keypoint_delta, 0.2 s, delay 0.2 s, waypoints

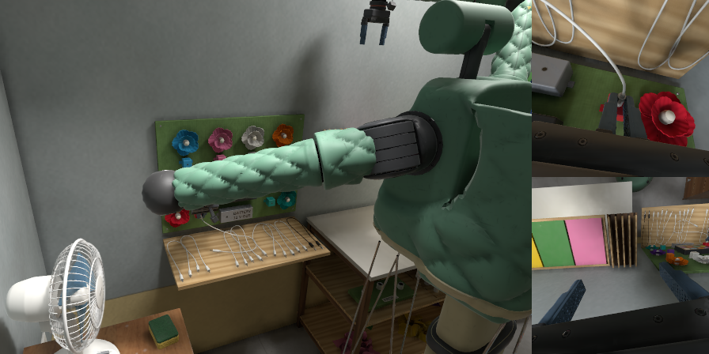R 445 22 1575, 0 100 0, -83 0 -56, 110. L -247 771 1380, -25 79 56, -91 0 -41, 10. Base. Camera 906, 2 38 92, 100 -5 0

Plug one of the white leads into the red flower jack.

R499500501 L497501507509498506490498497 B500499500
